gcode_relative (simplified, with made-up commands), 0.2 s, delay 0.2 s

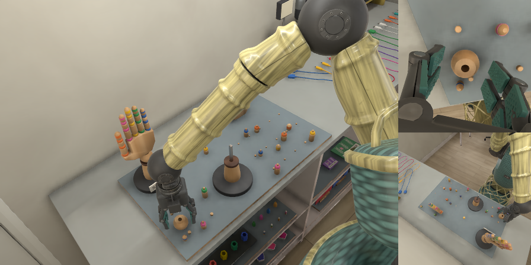R 538 152 63, -1 0 -100, -39 -92 0, 66. Camera 26 308 892, 64 -33 -69, -54 -83 -11

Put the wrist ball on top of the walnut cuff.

G91 G1 X0.0 Y0.2 Z-10.7
